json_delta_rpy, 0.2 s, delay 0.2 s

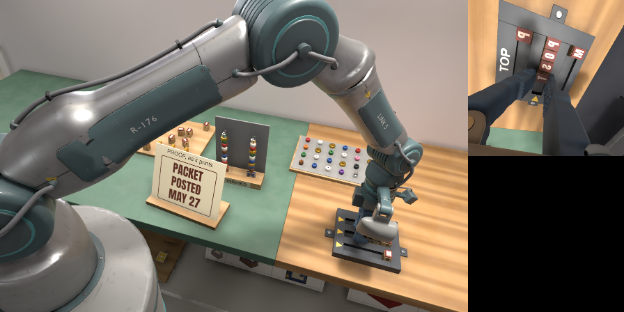R 235 -604 32, -8 2 -100, -95 29 8, 19. Base. Camera -249 -298 686, 76 0 -65, 2 -100 2

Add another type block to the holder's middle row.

{"arm": {"position": {"x": -0.2, "y": -1.2, "z": -0.2}, "rotation": {"roll": -0.1, "pitch": -0.4, "yaw": 0.0}, "grip": 0.17}}
